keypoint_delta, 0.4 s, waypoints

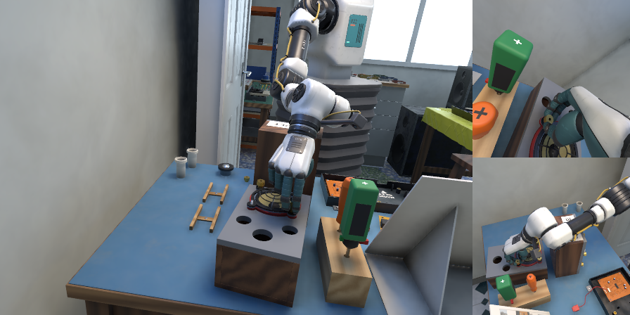R 139 318 576, 1 100 0, -42 0 -91, 7, tips 15 37 123, 24 60 125, 6 59 124, -10 43 57, -22 42 52. Base. Camera 456, 2 36 93, 100 -7 0

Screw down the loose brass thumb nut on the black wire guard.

R503499498503501486492501516t501514495i498493498m500494498r499500499l500500499 B500500500
